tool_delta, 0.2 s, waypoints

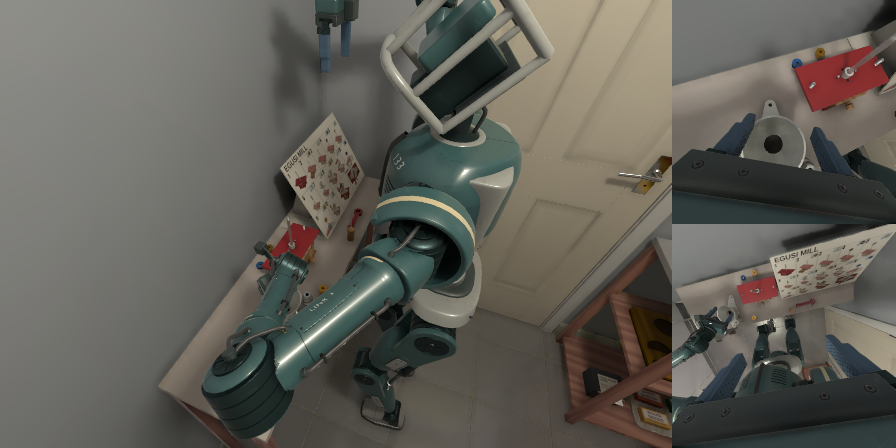R 0 222 776, 0 100 0, 37 0 93, 110. L -160 698 496, -31 84 44, 82 -1 58, 77. Base. Camera 839, 0 69 72, 100 0 0

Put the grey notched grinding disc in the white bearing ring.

R500500500500500500500 L461464493510498486500 B500500500
